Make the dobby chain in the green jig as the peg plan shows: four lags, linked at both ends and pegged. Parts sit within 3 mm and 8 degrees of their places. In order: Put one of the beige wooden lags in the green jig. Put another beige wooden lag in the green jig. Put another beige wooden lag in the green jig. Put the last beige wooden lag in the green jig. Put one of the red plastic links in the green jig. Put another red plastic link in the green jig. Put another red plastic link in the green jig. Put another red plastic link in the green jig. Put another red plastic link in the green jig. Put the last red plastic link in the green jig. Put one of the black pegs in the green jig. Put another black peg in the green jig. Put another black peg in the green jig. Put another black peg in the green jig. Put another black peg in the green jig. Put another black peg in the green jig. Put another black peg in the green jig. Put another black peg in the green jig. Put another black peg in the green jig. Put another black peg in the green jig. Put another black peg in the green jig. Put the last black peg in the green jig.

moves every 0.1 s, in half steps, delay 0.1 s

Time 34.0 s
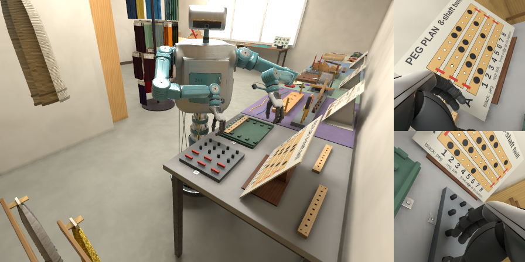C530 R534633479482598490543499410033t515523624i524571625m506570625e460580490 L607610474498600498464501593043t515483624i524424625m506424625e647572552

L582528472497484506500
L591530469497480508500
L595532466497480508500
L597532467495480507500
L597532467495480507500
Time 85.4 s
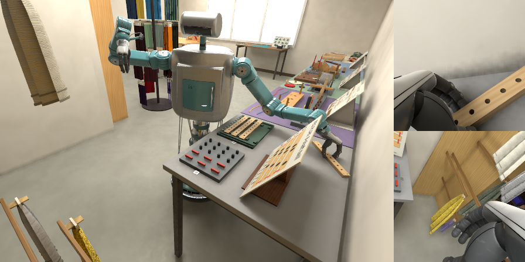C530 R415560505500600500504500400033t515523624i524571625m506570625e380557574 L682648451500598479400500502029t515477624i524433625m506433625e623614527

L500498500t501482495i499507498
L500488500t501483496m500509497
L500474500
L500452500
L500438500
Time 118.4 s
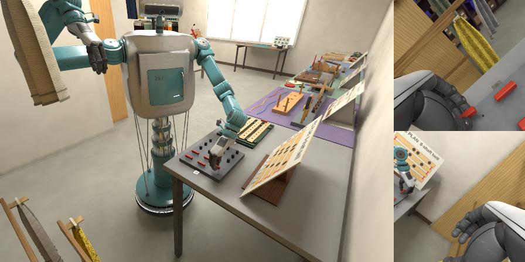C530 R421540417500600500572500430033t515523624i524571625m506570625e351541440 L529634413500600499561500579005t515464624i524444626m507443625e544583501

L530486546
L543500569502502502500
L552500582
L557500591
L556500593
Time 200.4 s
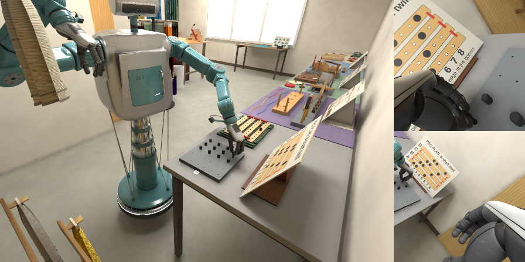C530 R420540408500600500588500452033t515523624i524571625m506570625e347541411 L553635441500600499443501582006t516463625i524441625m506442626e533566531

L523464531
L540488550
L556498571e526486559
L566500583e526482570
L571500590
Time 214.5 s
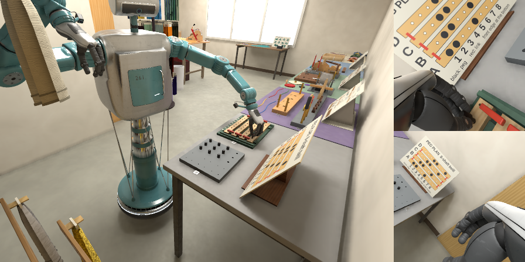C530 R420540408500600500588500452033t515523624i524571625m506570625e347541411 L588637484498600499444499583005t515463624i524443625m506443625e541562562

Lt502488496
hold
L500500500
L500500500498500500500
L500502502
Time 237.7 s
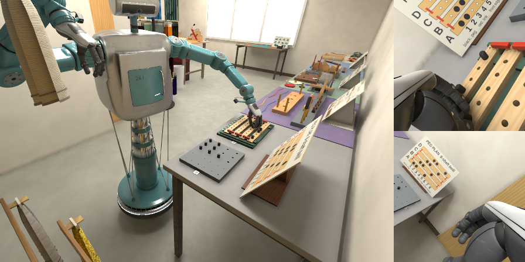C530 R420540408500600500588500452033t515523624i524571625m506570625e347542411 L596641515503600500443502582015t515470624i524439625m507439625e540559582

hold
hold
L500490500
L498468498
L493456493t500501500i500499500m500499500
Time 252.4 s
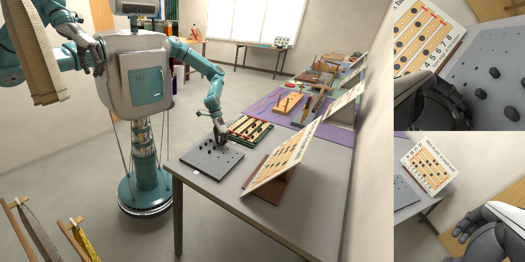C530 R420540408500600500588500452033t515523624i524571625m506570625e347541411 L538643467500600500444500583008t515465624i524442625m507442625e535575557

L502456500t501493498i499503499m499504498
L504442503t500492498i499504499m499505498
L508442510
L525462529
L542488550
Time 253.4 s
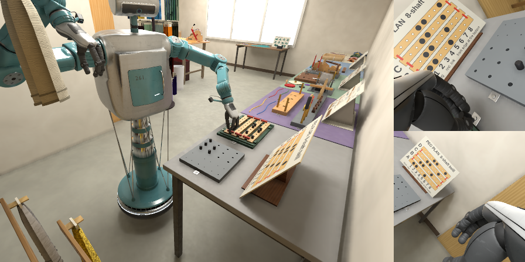C530 R420540408500600500588500452033t515523624i524571625m506570625e347541411 L556631488500600500444500583007t515465624i523442625m506442625e540562576

L574502588
L574500588t500491497
L574500588t501490497i499505498m500506497
L574500588t501489497
L574500586
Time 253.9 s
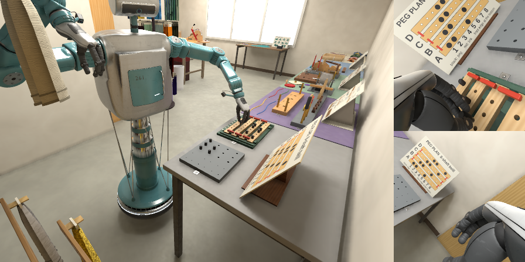C530 R420540408500600500588500452033t515523624i524571625m506570625e347541411 L578631514500600500444500583007t515464624i523443625m506443625e537553593

L572500586
L569500581
L555500567500500500500
L540502550
L523514529
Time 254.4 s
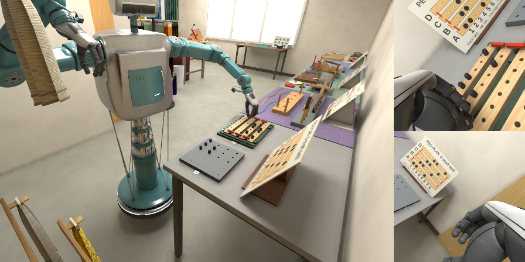C530 R420540408500600500588500452033t515523624i524571625m506570625e347541411 L593631532500600500443500582006t515464624i523443625m506443625e535551597

L510522512
L502516502t500491497m500505498
Lt500493498i500503499m500504498
hold
hold
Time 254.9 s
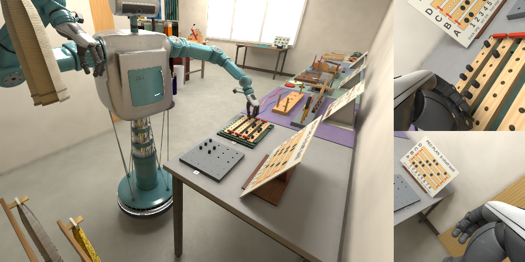C530 R420540408500600500588500452033t515523624i524571625m506570625e347541411 L596634535500600500444500583007t515465624i524443625m506442625e535553596

L500502500
L500506502498500500500
L500508502496500499500
L500510500
L500510500
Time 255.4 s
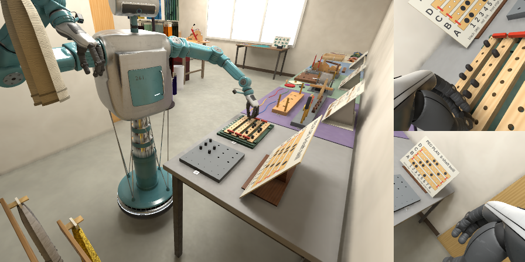C530 R420540408500600500588500452033t515523624i524571625m506570625e347541411 L596635535500600499443501582007t515465624i524443625m506442625e535553596

L500512500
L500512500
L500512500
L500512500
L500512500
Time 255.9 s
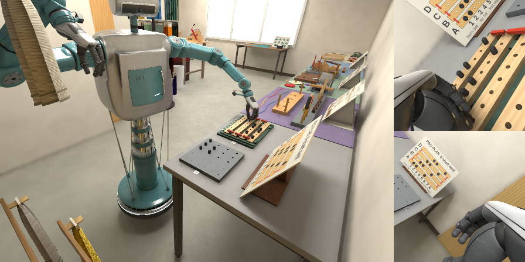C530 R420540408500600500588500452033t515523624i524571625m506570625e347541411 L596638535500600499443501582007t515465624i524443625m506442625e535555595

L500512500
L500512500
L500512500
L500510500
hold
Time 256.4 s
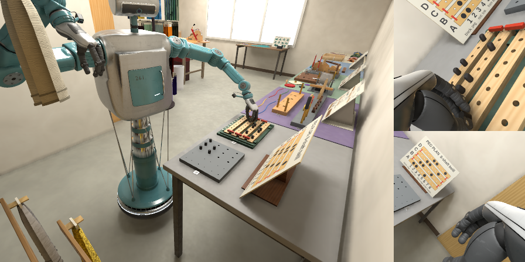C530 R420540408500600500588500452033t515523624i524571625m506570625e347541411 L596641535500600499444501583007t515465624i524443625m506443625e535557594

hold
Lt501492497
Lt500496499i499502499m500502499
Lt500501500i500499500m500499500
hold
Lt500502500i500498500m500498500
Lt500502500i500498500m500498500
Lt500504500i500496500m500496500
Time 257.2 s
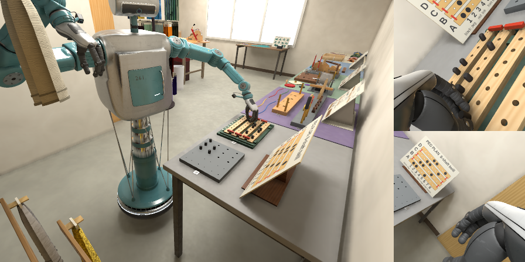C530 R420540408500600500588500452033t515523624i524571625m506570625e347541411 L596642535500600499444501583011t515467624i524441625m506441625e535557594

Lt500505500i500494500m500494500
hold
hold
hold
L498482500
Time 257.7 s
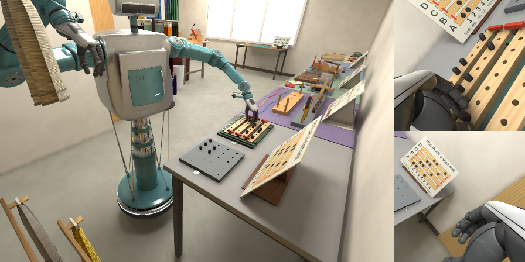C530 R420540408500600500588500452033t515523624i524571625m506570625e347541411 L596642535500600499444501583022t515472624i524435625m506434625e535557594

L498456498t500501500i500499500m500499500
L490456488
L477478471t500501500
L460496450t500501500e505488495
L445500431
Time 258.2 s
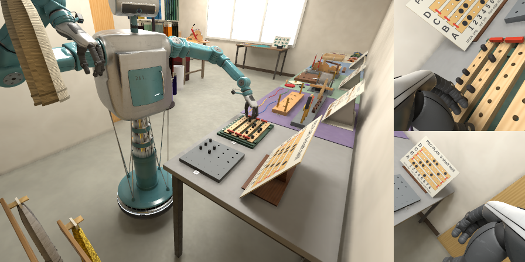C530 R420540408500600500588500452033t515523624i524571625m506570625e347541411 L591635529500600499444501583024t515472624i524434625m506434625e536552596

L435502421
L430504416
L430502414
L430502414
L430502414
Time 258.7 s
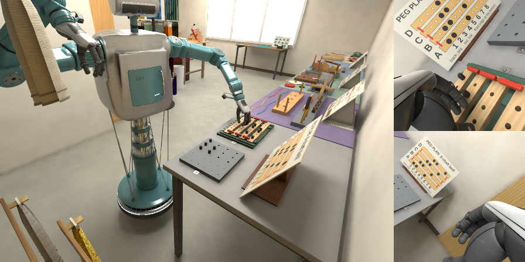C530 R420540408500600500588500452033t515523624i524571625m506570625e347541411 L574635509500600499444501583024t515473624i524434625m506434625e537554591

L430502414502498500500
L430502414
L430504414e507530438
L430504414
L430502414
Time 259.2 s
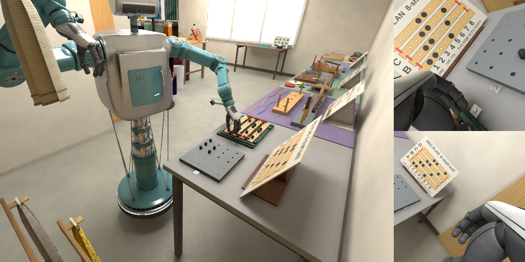C530 R420540408500600500588500452033t515523624i524571625m506570625e347541411 L554636484500600500443500582024t515473624i524434625m506434625e539565574

L430502414
L430502414
L433502421e488524421
L440502428e487518425
L455500445
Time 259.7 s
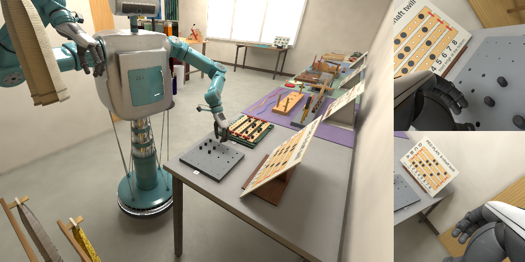C530 R420540408500600500588500452033t515523624i524571625m506570625e347541411 L537636464500600500443500582024t515473624i524434625m506434625e537572557

L470500464
L485500481
hold
hold
hold
hold
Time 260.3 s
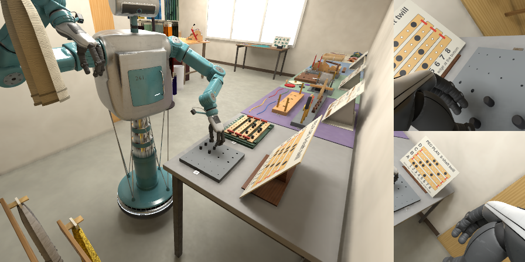C530 R420540408500600500588500452033t515523624i524571625m506570625e347542411 L531636457500600499443500582024t515473624i524434625m506434625e535574548

hold
L502500502
hold
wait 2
L500514500
L498528500502500500500
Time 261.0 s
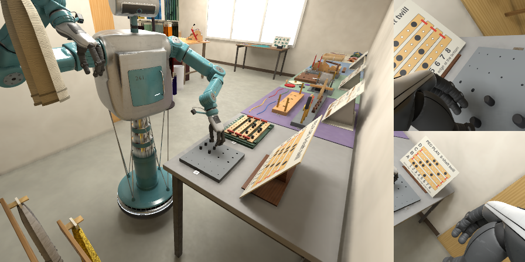C530 R420540408500600500588500452033t515523624i524571625m506570625e347542411 L532637458500600499443501582024t515473624i524434625m506434625e535574548

L498534500
L498530500
L498518502
L500506500
hold
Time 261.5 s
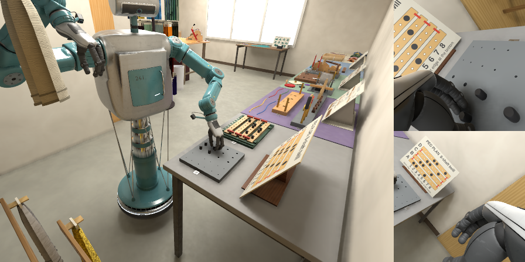C530 R420540408500600500588500452033t515523624i524571625m506570625e347542411 L531643458500600500443500582024t515473624i524434625m506434625e533577547

Lt500497500i500501500m500502500
Lt500495500i500503500m500504500
Lm500504500
Lt500496500i500504500m500504500
Lt500496500i500504500m500504500
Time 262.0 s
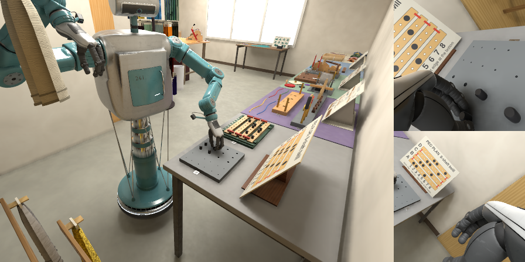C530 R420540408500600500588500452033t515523624i524571625m506570625e347542411 L531643458500600500443500582016t515468624i524437625m506438625e533577547

Lt500496500i500504500m500504500
Lt500496500i500504500m500504500
Lt500501500i500504500m500505500
Li500504500m500499500
Li500504501m500499500
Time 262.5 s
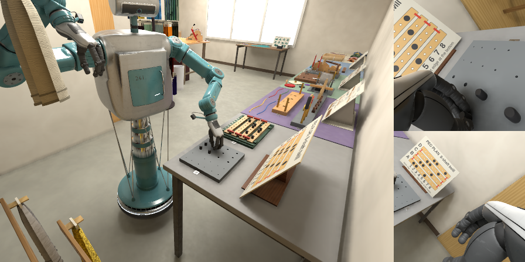C530 R420540408500600500588500452033t515523624i524571625m506570625e347542411 L531643458500600500443500582010t515467625i524443625m506442626e533577547

Li500505500
Lt500495499i499501499m500503499
Lt501491497i499501498m500505498
Lt501492498i499500499m500504499
L500496500i499502499
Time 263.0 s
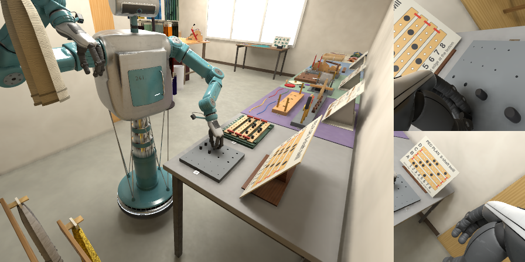C530 R420540408500600500588500452033t515523624i524571625m506570625e347542411 L531643458500600500443500582007t515465624i524443625m506442625e533577547

L500480500t501493499i499504499m500504499
L500460500t501493498
L502444502m500504498
L506440509e518466511
L520460524
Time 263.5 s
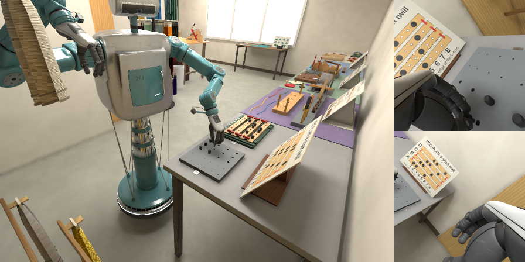C530 R420540408500600500588500452033t515523624i524571625m506570625e347542411 L532634458500600500443500582007t515465624i524443625m507442625e535575548

L531484540
L548498559
L562500572
L569502581
L568500583
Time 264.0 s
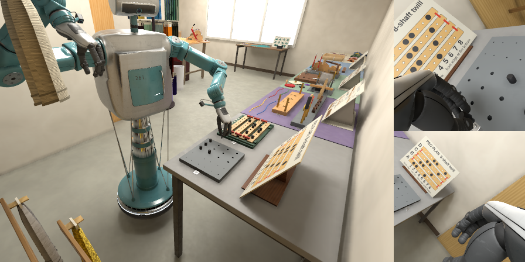C530 R420540408500600500588500452033t515523624i524571625m506570625e347541411 L545631475500600500443500582007t515465624i524443625m507442625e539567566

L568500583e505464574
L569500581e502462569
L571500582e495468564
L570500584e491468559
L568500583
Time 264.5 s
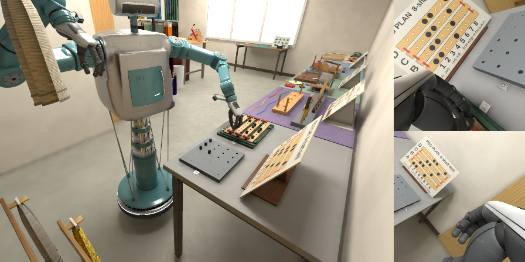C530 R420540408500600500588500452033t515523624i524571625m506570625e347542411 L562631494500600500443500582007t515465624i524443625m507442625e540560581

L568500583t500491498i499505498m499505498
L569500581t501490497
L569500581t501491498
L567500581t501490497
L564500576m500506497
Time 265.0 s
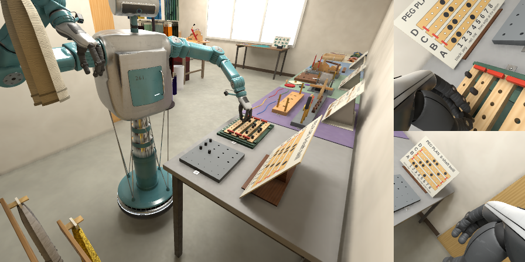C530 R420540408500600500588500452033t515523624i524571625m506570625e347541411 L581631516500600500443500582007t515465624i524444625m506443625e537553593

L550502560
L535504541
L520512524m500505498
L508520512t500493498i499503499m500503499
L502516502
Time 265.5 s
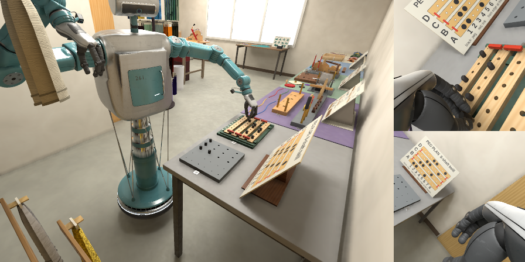C530 R420540408500600500588500452033t515523624i524571625m506570625e347541411 L591633529500600500443500582007t515465624i524444625m506443625e536552596

Lm500504498
hold
hold
hold
hold
L498500498
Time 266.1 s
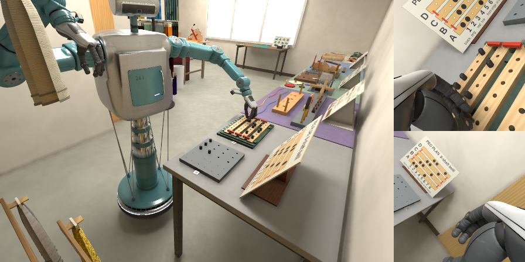C530 R420540408500600500588500452033t515523624i524571625m506570625e347541411 L591634529500600501443500582007t515465624i524444625m506443625e536552596

hold
hold
hold
L500502500498500500500
L500504502496500497500
L502506502
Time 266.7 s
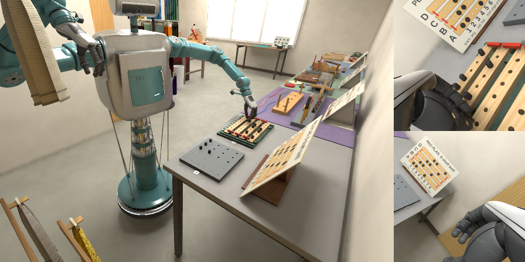C530 R420540408500600500588500452033t515523624i524571625m506570625e347541411 L591634528501600499443501582007t515465624i524444625m506442625e535552596

L500510502
L500512500
L500512500
L500512500
L500512500
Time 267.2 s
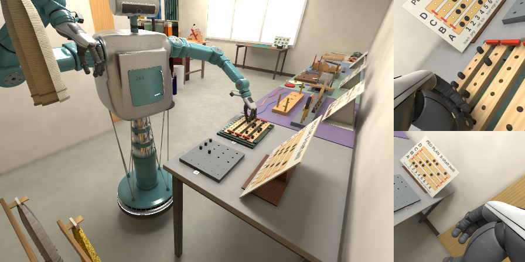C530 R420540408500600500588500452033t515523624i524571625m506570625e347541411 L591637529501600499443502582007t515465624i524444625m506442625e536553596

L500512500
L500512500
L500512500
L500512500
L500510500
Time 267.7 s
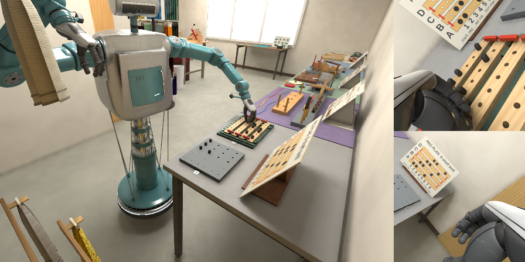C530 R420540408500600500588500452033t515523624i524571625m506570625e347541411 L591640529501600499443501582007t515465624i524444625m506443625e536555594

L500508500
L500506500
hold
Li499504498
Lt501491497i499505498m500505498
Lt501495498i500503499m500503499
Lt500499500i500500501m500501500
Lt500501500i500499500m500499500
Lt500501500i500498500m500498500
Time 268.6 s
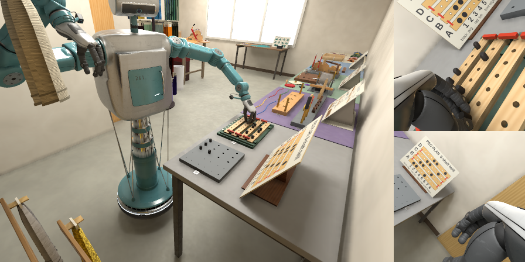C530 R420540408500600500588500452033t515523624i524571625m506570625e347541411 L591641528501600499443502582008t515466624i524443626m506443625e536556594

Lt500502500i500497500m500497500
Lt500502500i500497500m500497500
Lt500506500i500493500m500494500
Lt500504500
hold
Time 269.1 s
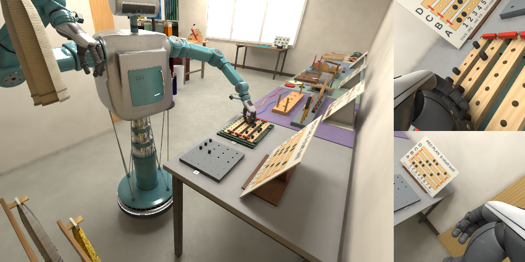C530 R420540408500600500588500452033t515523624i524571625m506570625e347541411 L591642529501600499443501582018t515471624i524437625m506437625e536556594

hold
L500490500m500499500
L498466498
L494452491t500501500i500499500m500499500
L482468476m500499500
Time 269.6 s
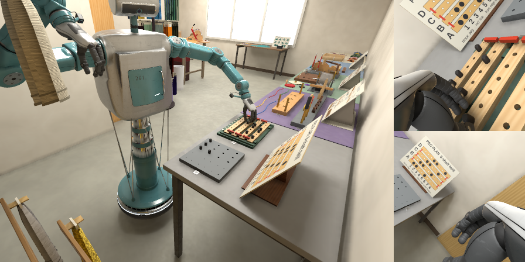C530 R420540408500600500588500452033t515523624i524571625m506570625e347541411 L591637528501600499443502582022t515472624i524435625m507434625e536555595

L465490457e505494493
L448500436e509500483
L437500422
L430502414
L426502412
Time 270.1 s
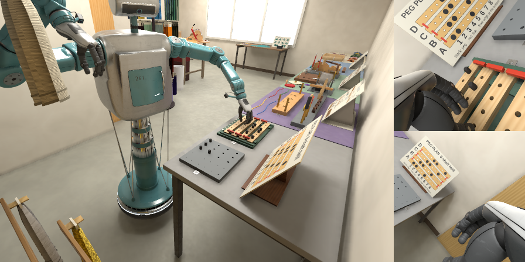C530 R420540408500600500588500452033t515523624i524571625m506570625e348542411 L576635511501600499443501582024t515473624i524434625m507433625e537555591

L428502412
L428504412
L428502412
L428502412
L428502412502500502500e503532427
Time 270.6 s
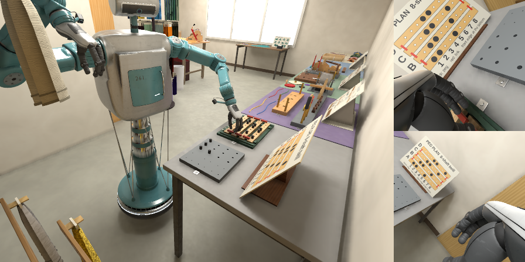C530 R420540408500600500588500452033t515523624i524571625m506570625e348542411 L557635487501600499443501582024t515473624i524434625m507433625e539564577

L428502412e500530421
L428502412e494530418
L426504414e488532417
L428502414e483530414
L430502414e479526413
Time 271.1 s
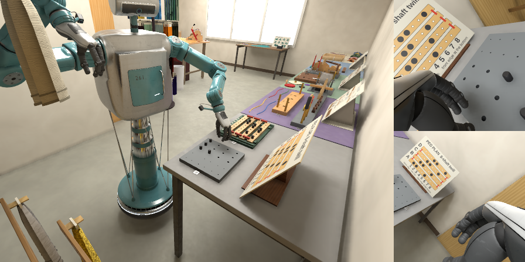C530 R420540408500600500588500452033t515523624i524571625m506570625e347541411 L539636466500600500443500582024t515473624i524434625m507433625e538571560

L435502421
L445502433
L463500455
L478500474
hold
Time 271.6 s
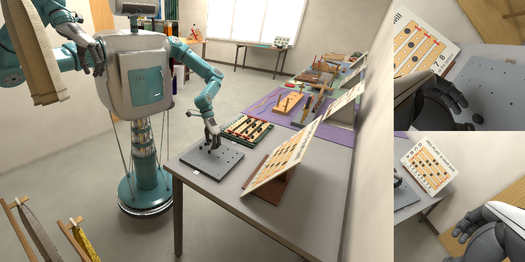C530 R420540408500600500588500452033t515523624i524571625m506570625e347542411 L525636449500600500443500582024t515473624i524434625m507433625e532576540

hold
hold
hold
L498514500
L498528500
L498534500
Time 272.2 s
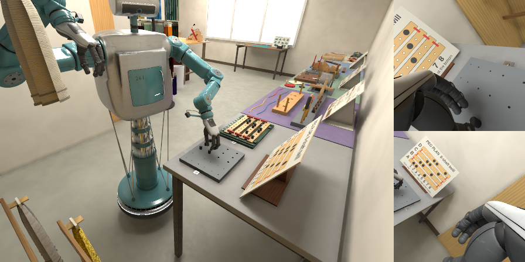C530 R420540408500600500588500452033t515523624i524571625m506570625e347542411 L524638449500600500443500582024t515473624i524434625m507433625e530578539

L500530502502502500500
L500520502
L500506500500500500500
hold
Lt500497500i500503500m500502500
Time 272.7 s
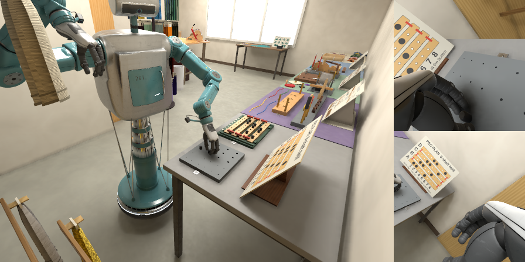C530 R420540408500600500588500452033t515523624i524571625m506570625e347542411 L524643449500600500444500583024t515473624i524434625m507433625e529580539

Lt500495500i500505500m500505500
hold
Lt500496500i500505500m500505500
Lt500496500i500505500m500505500
Lt500496500i500505500m500505500
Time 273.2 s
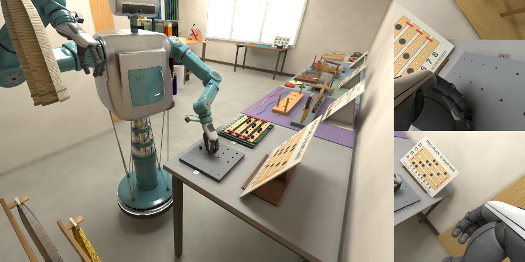C530 R420540408500600500588500452033t515523624i524571625m506570625e347542411 L524643449500600500444500583011t515467624i524441625m507440625e529580539

Lt500496500i500505500m500505500
Lt500501500i499506500m500499500
Lt501495499i499502499m500502499
Lt501490497i499502498m499504498
L500498500
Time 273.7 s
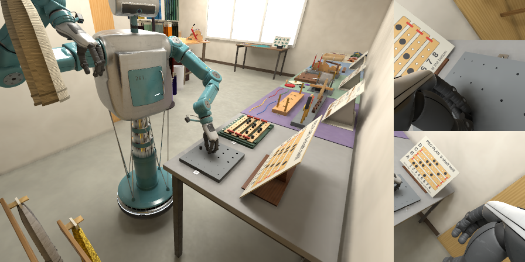C530 R420540408500600500588500452033t515523624i524571625m506570625e347542411 L524643449500600500444500583008t515467625i524444626m507442625e529580539

L500480500
L502460500i499505499e514478502
L504444503m500505499e520470504
L506440509t501491497m500505498
L518460524
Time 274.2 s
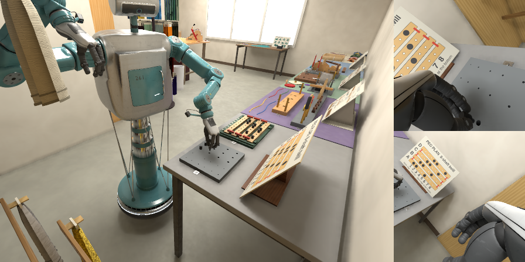C530 R420540408500600500588500452033t515523624i524571625m506570625e347541411 L525633450500600500444500583007t515465624i524443626m506442626e532575540

L534484539
L550498560i499505498
L562500574
L567502581t500490497m500505498e523474585
L569502581e517468584
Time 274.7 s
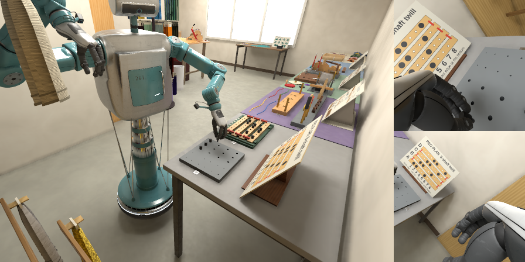C530 R420540408500600500588500452033t515523624i524571625m506570625e347542411 L538631466500600500443500583006t515465624i524444625m506442625e538570557

L571500582e512468583
L570498584e506468580
L570502584t501489497
L571500582
L569500581i498505498m500506497
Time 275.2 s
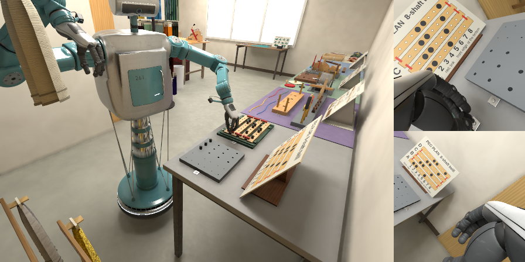C530 R420540408500600500588500452033t515523624i524571625m506570625e347541411 L556631486500600500444500583006t514465624i524444625m506442626e540563574

L568500583t501488496i498506498
L567500581
L564500574
L552502560
L537504543
